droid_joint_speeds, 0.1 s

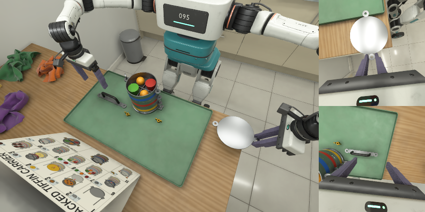R joints 107 46 -97 83 -79 97 -143, 519 -287 122, 0 0 -100, 0 -100 0, 114. L joints 112 74 -112 80 -67 89 -85, 449 453 64, 0 -29 -96, -100 0 0, 24. Torso joints 304. Base. Camera 782 253 679, -42 -30 -85, -47 88 -7

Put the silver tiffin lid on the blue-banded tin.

[0.01, -0.01, 0.00, -0.01, 0.00, 0.01, 0.00, 0.11, 0.40, -0.21, 0.27, -0.03, 0.10, 0.57, 0.38, 1.00, -0.004, 0.000, 0.000, 0.00]
